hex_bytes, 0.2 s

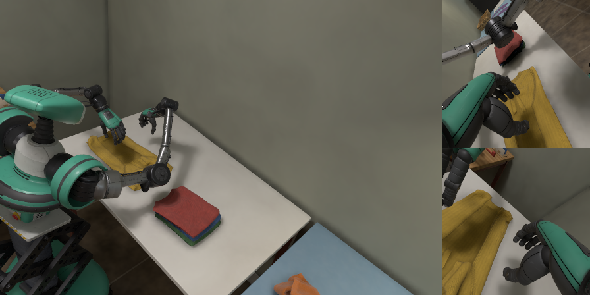R -175 1043 1394, -3 100 2, -78 -4 62, 52, tips 15 13 125, 21 80 125, 4 81 125, -12 81 122, -28 82 110. L -319 1040 1272, 9 100 4, -79 5 61, 52, tips 15 -13 125, 21 -80 125, 4 -80 125, -13 -81 122, -28 -83 109. Base. Camera 1197, 11 61 78, 98 -18 0

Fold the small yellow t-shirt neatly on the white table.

7C16957F67EF8077F37478008008008008008008008008008008008008008008008236D980C82C7FF7FB753800800800800800800800800800800800800800800800800800800
